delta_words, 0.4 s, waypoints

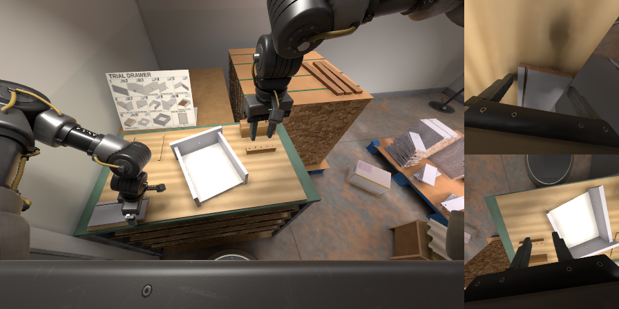R 87 327 330, 0 100 0, -97 0 -22, 42. L -370 604 208, -34 94 -6, 14 -1 -99, 108. Base. Head 0 52. Camera 1514, 0 79 61, 100 0 0

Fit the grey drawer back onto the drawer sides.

R right 0 L down 2 tipaway 0 close 40 B500500500
